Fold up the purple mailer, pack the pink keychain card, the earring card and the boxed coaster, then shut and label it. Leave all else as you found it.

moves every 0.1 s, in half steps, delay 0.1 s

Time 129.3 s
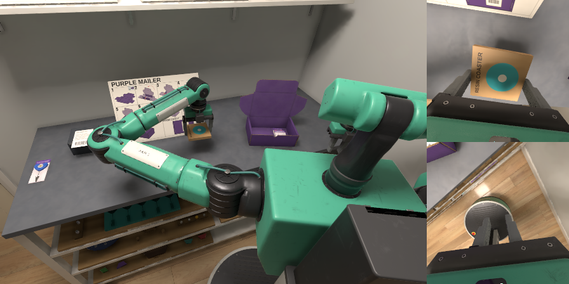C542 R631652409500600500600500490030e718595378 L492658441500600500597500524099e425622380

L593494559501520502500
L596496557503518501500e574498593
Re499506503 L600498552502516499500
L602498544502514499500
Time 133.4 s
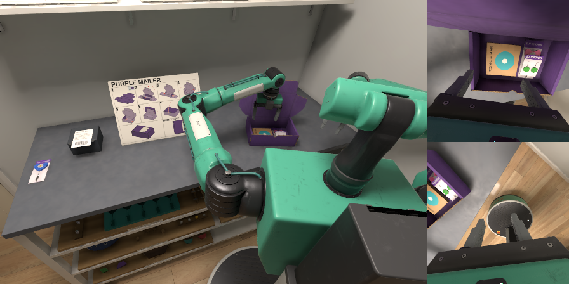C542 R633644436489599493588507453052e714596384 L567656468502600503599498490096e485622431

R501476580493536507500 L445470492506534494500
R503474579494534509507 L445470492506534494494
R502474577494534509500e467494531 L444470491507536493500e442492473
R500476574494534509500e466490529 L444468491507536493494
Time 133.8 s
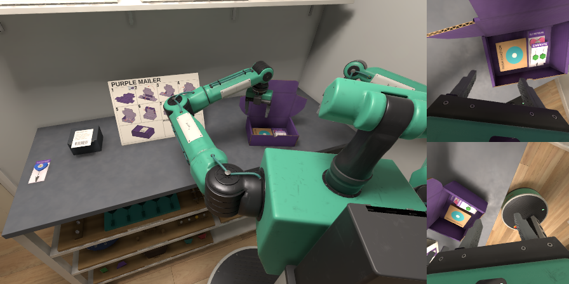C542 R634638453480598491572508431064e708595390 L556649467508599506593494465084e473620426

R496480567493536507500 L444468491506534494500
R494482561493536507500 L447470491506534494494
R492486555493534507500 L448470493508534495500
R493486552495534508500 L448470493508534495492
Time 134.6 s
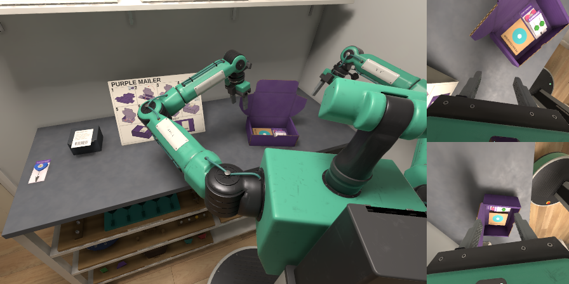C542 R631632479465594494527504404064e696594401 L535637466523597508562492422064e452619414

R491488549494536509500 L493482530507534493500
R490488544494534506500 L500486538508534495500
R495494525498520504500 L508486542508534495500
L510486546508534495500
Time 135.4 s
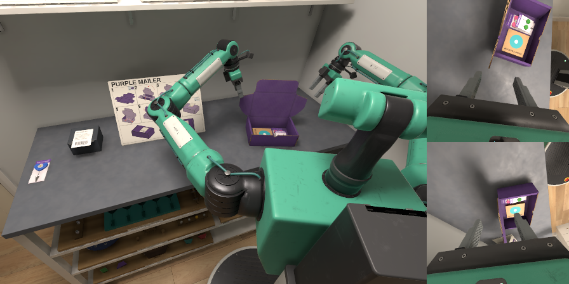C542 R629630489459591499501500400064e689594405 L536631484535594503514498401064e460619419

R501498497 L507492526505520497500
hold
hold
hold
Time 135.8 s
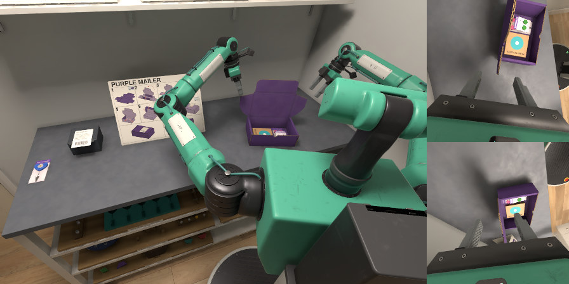C542 R629630489459591499501500400064e689593405 L538631489538593500501500400064e465618422

hold
hold
L499498498
R502498499
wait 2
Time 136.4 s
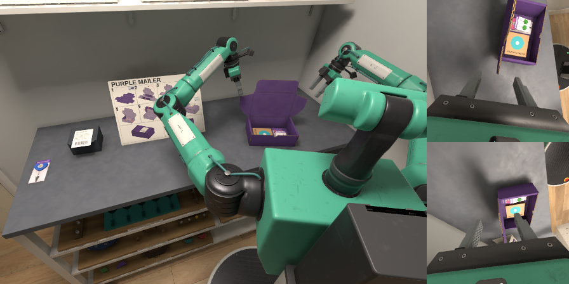C542 R629630490459591499502500400064e689593405 L537631489538593500502500400064e465618422

hold
R485528495500502500484 L512524497500500500484
R470558493497502499470 L523552495497500499470
R466572496 L527562497
R472560497 L523552499
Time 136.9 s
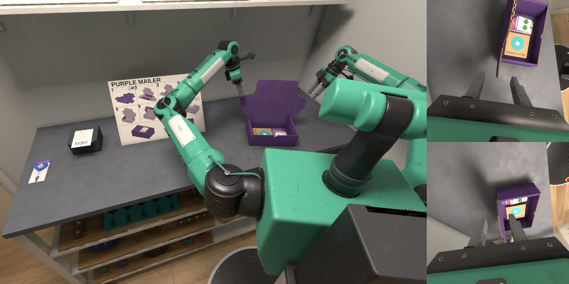C542 R626636489460591499501499400034e688596406 L540636489538593500502499400040e465621422

R483534496 L514528496
R495508496 L506508494
R500498496
R501498497500500500466 L501498497500500500466
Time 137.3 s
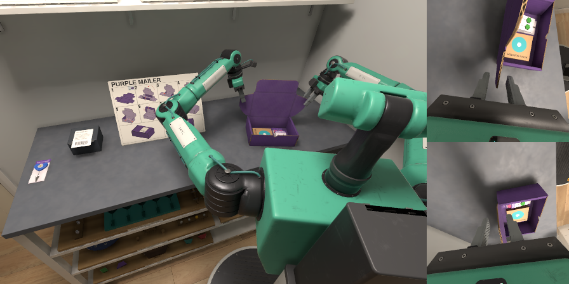C542 R622645489460591498501499400034e688600408 L543643488538593499502499400034e466625423

L500498500
hold
hold
R500498496501502502500 L500498496500498500500
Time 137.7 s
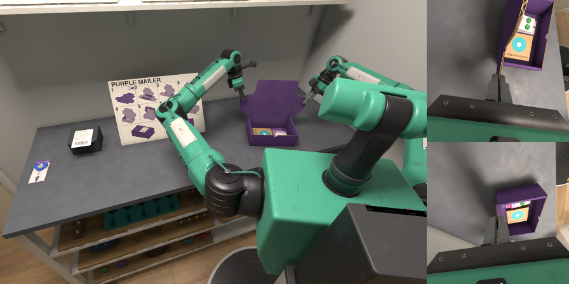C542 R622645489460591498501498400002e688600408 L543643489538593499502498400002e466625423

R501498490500516500500 L501498490500484500500
R499498484500530500500 L502498484500470500500
R498498482502536499500 L504498481500464500500
R497498481500538500500 L504498481500462500500e481494489
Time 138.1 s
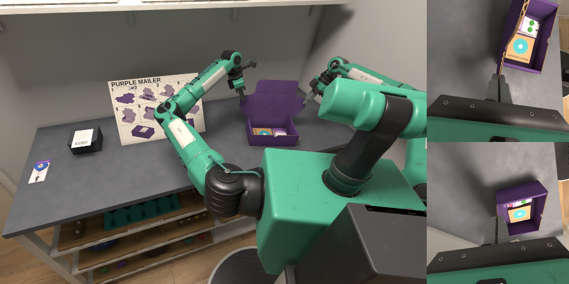C542 R622645487460592504486499401002e693598404 L543643487537593505516499401002e463625421

R495498482500538500500 L505498482500462500500e485492491
R495496482500538500500 L506498484500462500500
R494498483500538500500e509474485 L508498483500462500500
R491498482500538500500 L508498483500462500500
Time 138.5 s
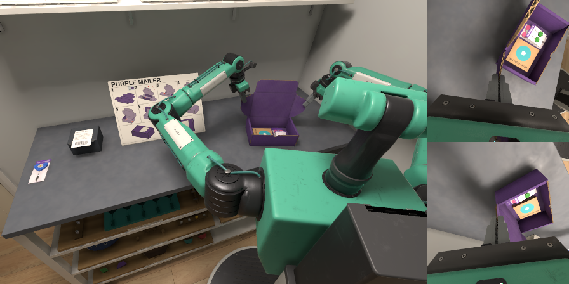C542 R621645484462592515462499407002e696595401 L544643484534593514540499408002e460624419

R491498482500538500500 L508498483500462500500
R491498482500538500500 L511498484500464500500
R490498485500538500500 L512500485500464500500
R488498484500538500500 L512500485500462500500
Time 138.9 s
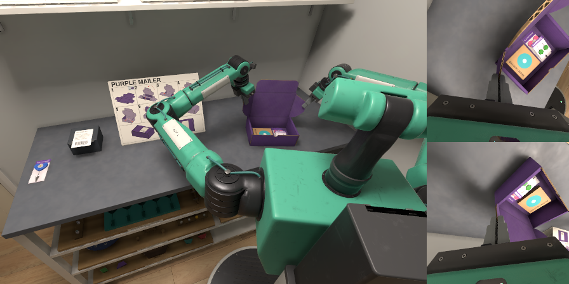C542 R620645481468591525438500422002e698589397 L545643481529593524564500423002e458624418

R488498484500538500500 L515500486502462499500
R488498484502536499500 L515500486502464499500
R486500485503536501500 L515500486502464499500
R484500486503538501500 L515502486503464498500
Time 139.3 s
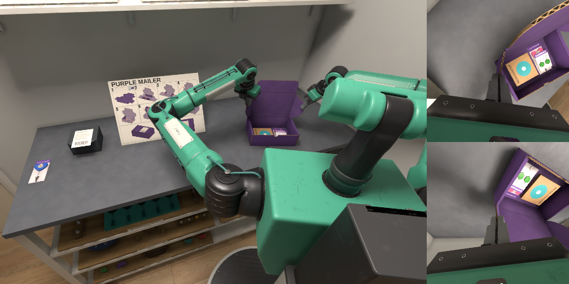C542 R617645478477591535418501442002e696583396 L548643478520592532583501444002e460623419

R484500486503538501500e471466502 L516502488503462498500
R484500486504536502500 L516502488505462497500e519494511
R484502486506536501500 L516504488507464496500
R481504486507538503500 L517504486508464497500
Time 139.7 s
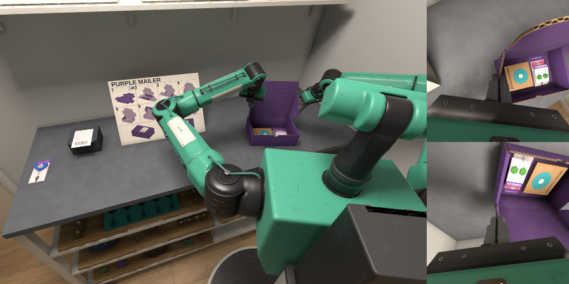C542 R614646476486589543406502467002e691576395 L551644476511591540595502470002e464622421

R481504486507538503500 L519506488509464496500
R482504488508536505500 L517506489509466496500
R486504490507528503500 L514506489508472495500
R489504490507522503500 L511506491508478495500
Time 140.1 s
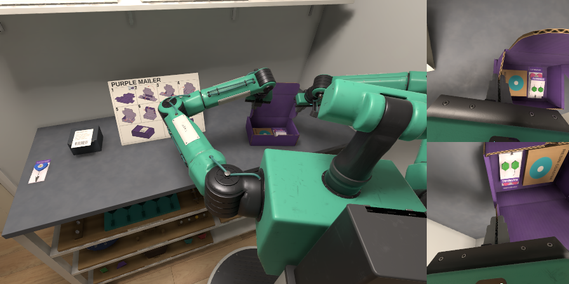C542 R610647474498586551400501495002e684570396 L554645474500588548600501497002e469621424

R492504491505518504500 L510506494507482496500
R492504491507516503500e478490510 L509506492508484495500
R496512486517510501500 L506514484519490497500
R499522477529504500500 L503524475531498499500
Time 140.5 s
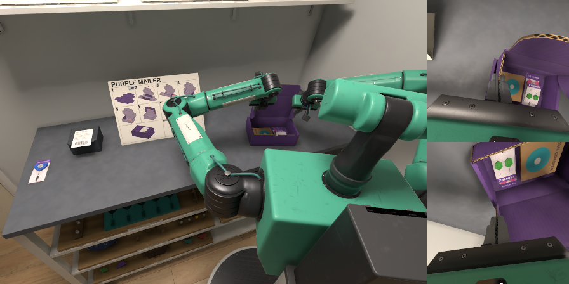C542 R608648472504581558401498511002e679567398 L556646472494584554599498514002e472622426

R502528473533498500500 L502528470535504499500
R503530475532496498500 L500530471533506500500
R503530479531492497500 L498532475533508503500e478524488
R505530482529490493500e513546520 L497532476529512505500e480520487
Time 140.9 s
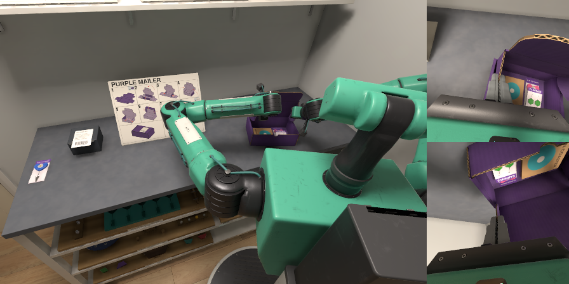C542 R609653468504565576401495509002e681570399 L557651467494568573599496512002e469626424

R507526486523488492500e522556519 L494530480522514508500e480518487
R507522488516488492500e519546514 L495526484513512506500e481516489
R504514495507492493500 L498518489505508504500
hold
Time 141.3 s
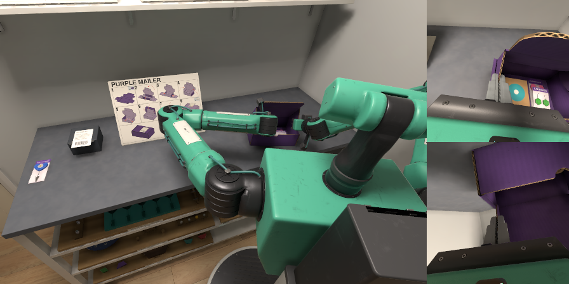C542 R610658465499548588400499500002e685580402 L556656464497550587600500503002e465630422

hold
hold
L500506493493502497523
L500502486
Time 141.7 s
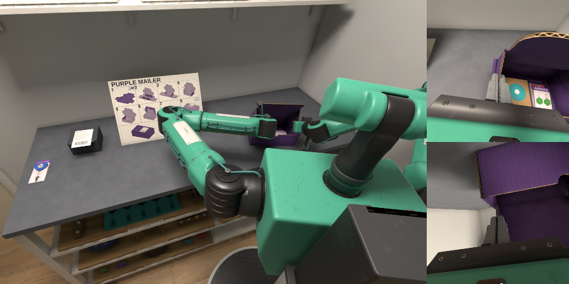C542 R610658465499547588400500499002e685580402 L555656464497549587600500503003e465630422

L500484460493502500500
L497460443494502502500
L487456454489508509500
L473462477480516517500e465456482
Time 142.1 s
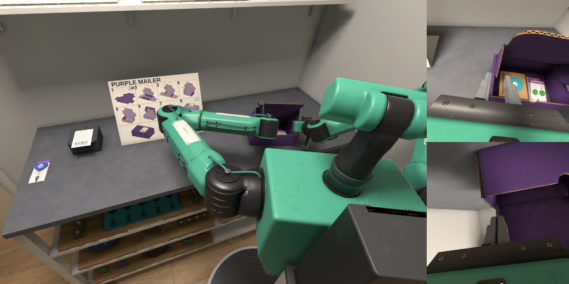C542 R610658465499548588400500499002e685580402 L555652455499553585600501501025e465629422

Re498502501 L465468497475518521500e456450476
L463472505475518521500
L465472508476520522500
L468472509476520522500
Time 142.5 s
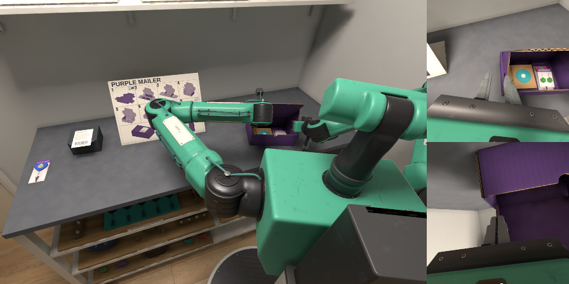C542 R610658465499548588400500499002e685580402 L548645455501566575598515486025e457619417

L473472510475520521500
L480474510477522520505
L489472512480526517500
L494474513480526517507
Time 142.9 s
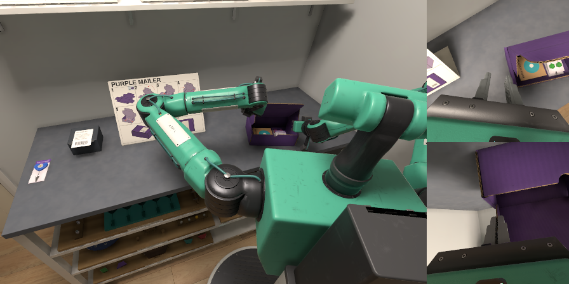C542 R610658465499548588400500499002e685580402 L543639458502579561590526464030e452612413

L501474516482526516500
L506476517482528516507
L509476518482528516500
L511476517484528515507
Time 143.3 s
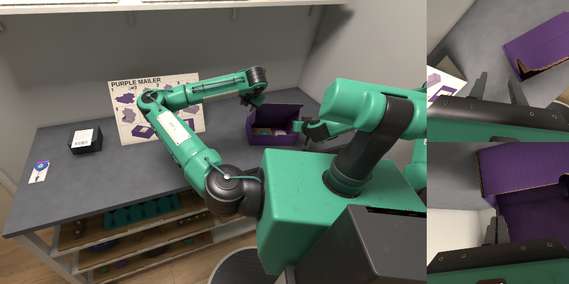C542 R610658465499548588400500499002e685580402 L543634462503587548576529443042e455608415

L511476517483530514500
L511476517483530514506
L512476519483528514500
L516476518484530515509e536476519
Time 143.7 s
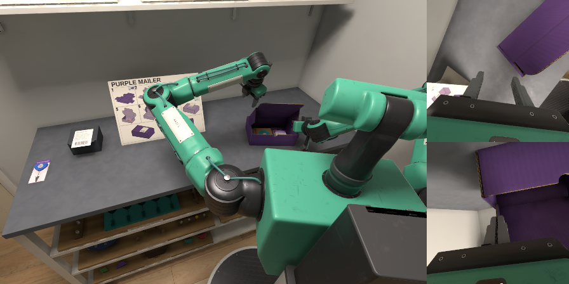C542 R610658465499548588400500499002e685580402 L545630465503593537561528426055e459605417

L522478516484530515500
L531480515484530512500
L550486515485530510500
L568488513485530510500
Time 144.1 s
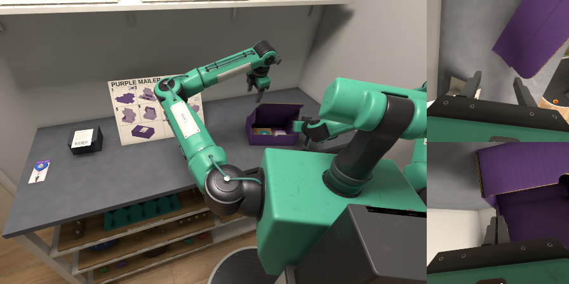C542 R610658465499548588400500499002e685580402 L553625469501597523537521409064e471600423

L587494510485532507500e591482534
L602500511487532506500e601466528
L606500510487530506500e608470523
L601502506486528504500e609488522
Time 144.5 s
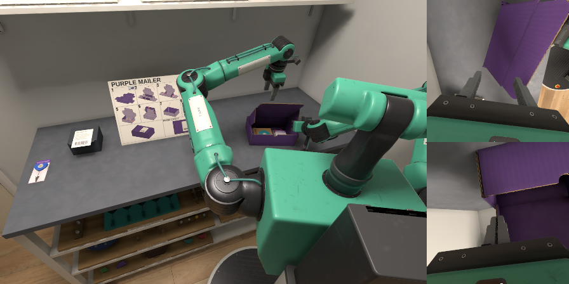C542 R610658465499548588400500499002e685580402 L571625472500599513516513402064e486596428

L575516487487522501500e575508516
L546532468488514500480e534518509
R499502498 L518544450490506499500
L506550444490502499504
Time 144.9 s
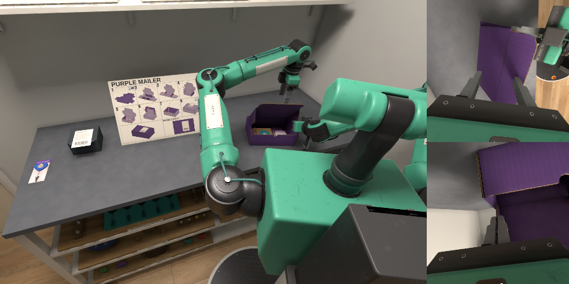C542 R610658465499547588400500499002e685580402 L585631466500600502502502400044e502597431

L501554464490500499500
L500552486492500498520
L497552502497500499500
L497550509504500500500
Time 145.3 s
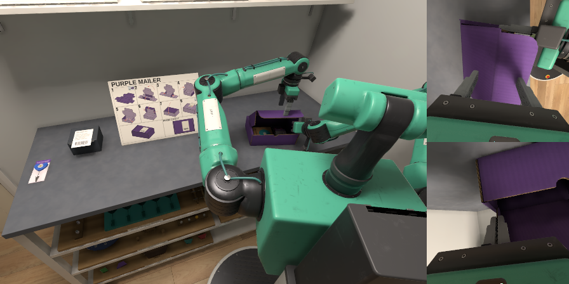C542 R610659464498548588400500498002e685581402 L586640463500600497502497400076e501602432

L497544514
L496540517
R499490498498502504500 L495536515504498502500
L498514504506498501495
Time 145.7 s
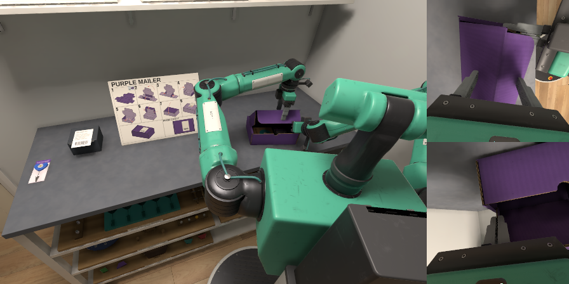C542 R610659465500548588400501499002e684580403 L586648465500600498501498400077e500607433

L498492489
R497492495501500502515 L497478481e493486497
R498494494 L498478482e496486498
R500494486 Le499492498
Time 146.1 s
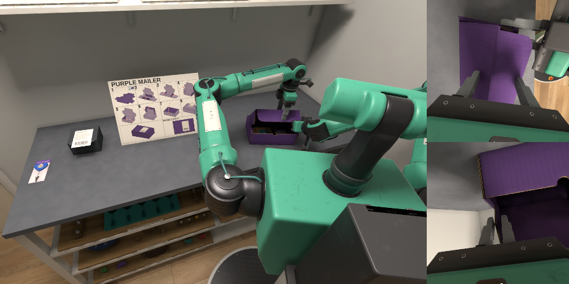C542 R610658465499548588400500499017e685580402 L586645463500600500502500400071e500605433

R504482462498500501500
R511466443493500500493e521470470
R534472461482500497500e543472456
R556488495470500498497e569496448
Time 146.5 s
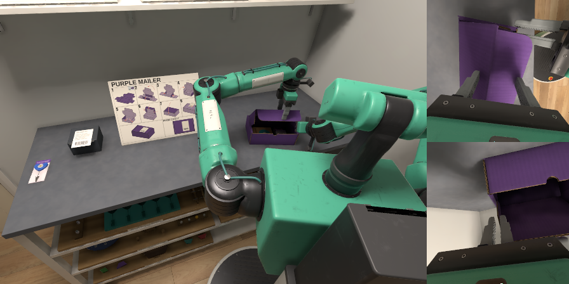C542 R613654456500554584400501499010e690575396 L585645463500600500502500400071e499604433

R566498514462502500500e573512451
R562500519460500500495e559518459
R545500521461500499500e531508475
R527500523461500499500
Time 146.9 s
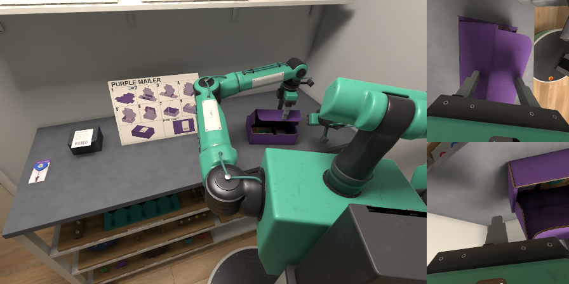C542 R625654460500573568400500499000e701577388 L586645463500600500502500400071e499604433

R512500526461500499500
R503500527461500499500
R496504527461500499500
R491504527462500500500
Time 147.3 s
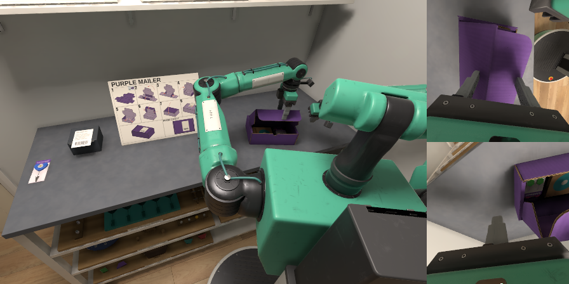C542 R627655466500591542400500499000e698576391 L586645463500600500502500400071e499604432

R491504527464500499500
R491502527463500498500
R488502526461500499500
R488502526461500499500
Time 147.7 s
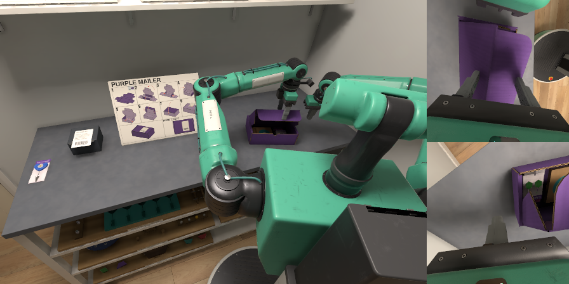C542 R626655473500599514400500499000e689581400 L586645463500600500502500400071e499604432

R487502525462500500500
R484504522462500500500
R478510517463500502500
R467518512464498507500
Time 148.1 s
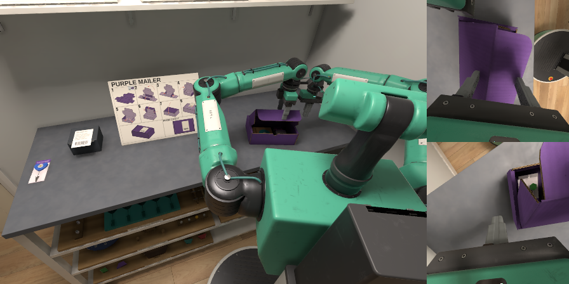C542 R622657478498599486400498499000e676588410 L586645463500600500502500400071e499604432

R456528505464498511500
R448534497468498513500
R463530495482500509500
R488520496495500503500
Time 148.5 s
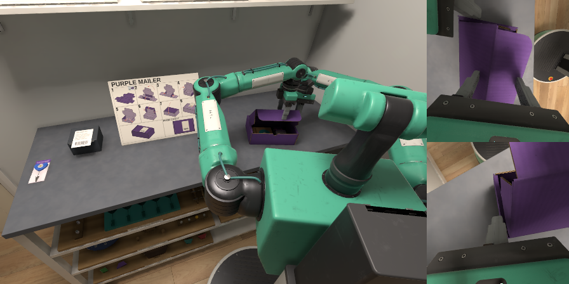C542 R614662479491593465400490499000e665598417 L585645463500600500502500400071e499604432

R500514496
R501514497500500500500
R499514498
R499514498 L499500498
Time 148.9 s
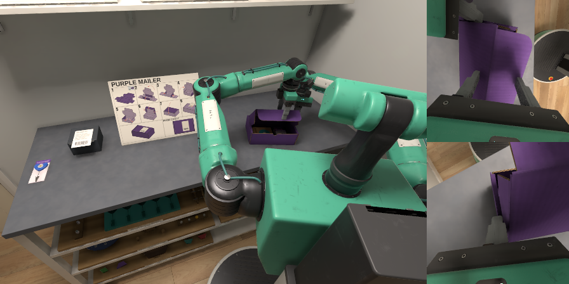C542 R613666479490593464401489499000e664601418 L585645463500600500502500400071e499604432

R501516497
R501520497e492512505
R501528497e492514505
R501532497e493516504
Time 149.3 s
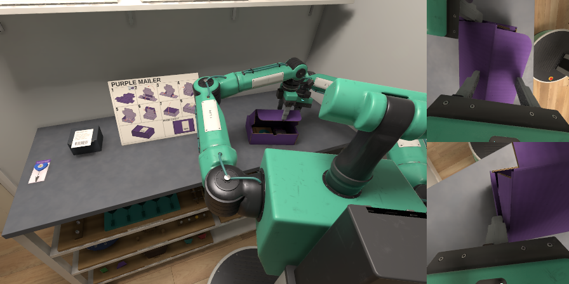C542 R613667479490593465401489499000e663601418 L585644462500600500502500400071e499604433

R501534497
hold
hold
L499512520
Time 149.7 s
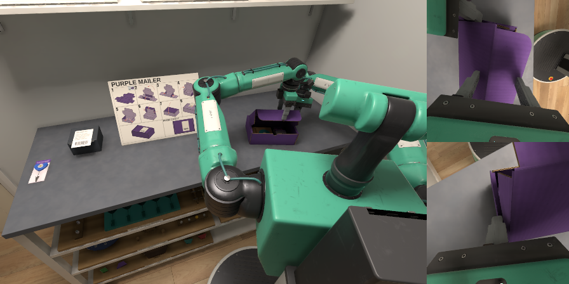C542 R613667479490593464401489499000e663602418 L585644462500600500502500400071e499604433

L497524535
L497528535503500501500
L499526524507500500495
L497524514512500500500
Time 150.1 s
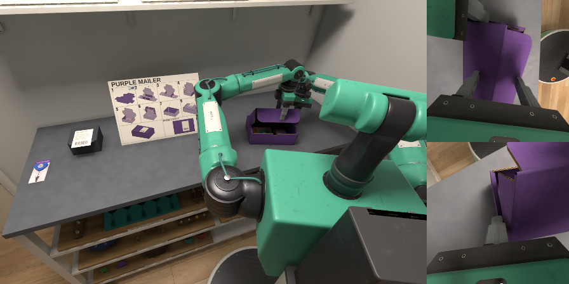C542 R613667479490593464401489499000e663602418 L585649467500600501502501400072e501606433

L498522508514500500493
L498524501516500502500
L499528498516500502500
L500532496516500499500
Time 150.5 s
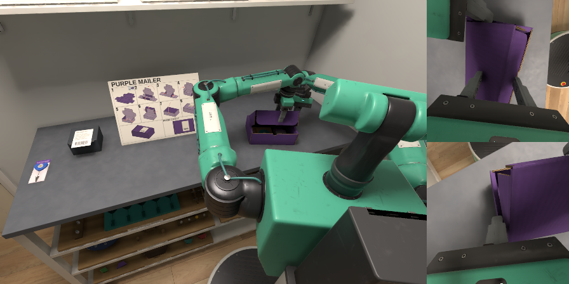C542 R613667479490593464401489499000e663602418 L585653468500599511502511401062e499608433

L498536494514500500494
L498534494516500502500
L500532493517500501500
L499528491519500500500
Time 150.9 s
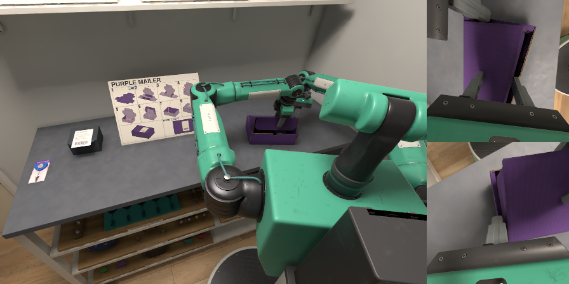C542 R613667479490593464401489499000e663602418 L585659466499597525502525403057e496610433

L499526491517500501505e492500498
L498524494503500501500
L499522498486500500504
L499520503473500498500
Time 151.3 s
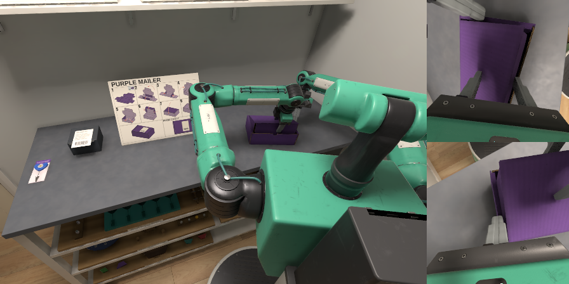C542 R613667479490593464401489499000e663602418 L585663464500596528502528404067e495611433

L500518500471500500507
L499518491481500500500
L500516481491500501504
L500514481486500500500
